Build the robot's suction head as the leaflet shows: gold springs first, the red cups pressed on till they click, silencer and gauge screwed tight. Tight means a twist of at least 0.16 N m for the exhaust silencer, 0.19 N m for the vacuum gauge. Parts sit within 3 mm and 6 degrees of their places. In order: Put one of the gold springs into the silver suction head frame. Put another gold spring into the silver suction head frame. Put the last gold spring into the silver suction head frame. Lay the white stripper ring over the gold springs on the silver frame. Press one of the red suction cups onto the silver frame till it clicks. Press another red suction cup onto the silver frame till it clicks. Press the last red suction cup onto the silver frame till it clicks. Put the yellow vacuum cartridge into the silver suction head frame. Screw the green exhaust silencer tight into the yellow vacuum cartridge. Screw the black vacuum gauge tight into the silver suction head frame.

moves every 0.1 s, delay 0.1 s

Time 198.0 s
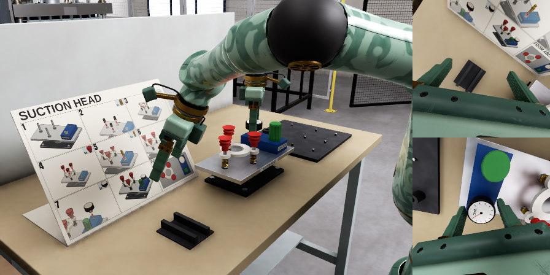C520 R536591517500600500499500400060e603529543 L479585432462592511527500596110e531508367

R501500500500445501500
R501500500500446501500
R500500500501446500500
R500500499501445500500
R500499499500445500500
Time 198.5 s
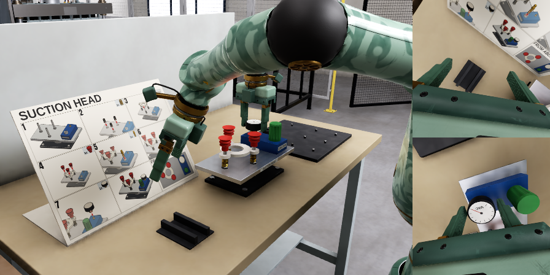C520 R536591517500600500586500448060e603536542 L479585432462592511527500596110e531508367

R501499500500446500500
R501500500500446501500
R500500499500445501500
R500500499500445500500
R500499499500446500500
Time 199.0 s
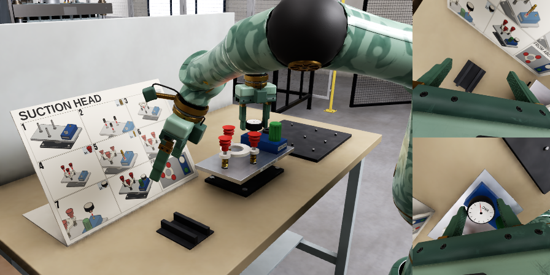C520 R536591517500600500588500548060e603542541 L479585432462592511527500596110e531508367

R500499500500445500500
R501500500500446501500
R501500500500452501500
R501500500500459500500
R500500500500476500500
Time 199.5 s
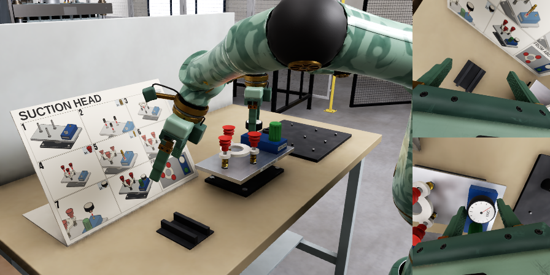C520 R536591517500600500518500598060e604546540 L479585432462592511527500596110e531508367

R500499500500492500500
hold
R501499500500500500460
R501500499500500501460
R500500500500501501460
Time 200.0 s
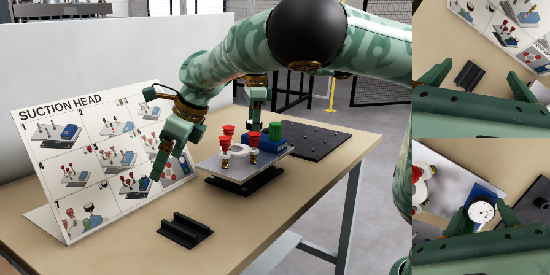C520 R536591517500600500496500600058e604547539 L479585432462592511527500596110e531508367

R500500500500501500490
R500500500501501500490
R500500500500508500490
R500500500500518500500
R500500500500534500500
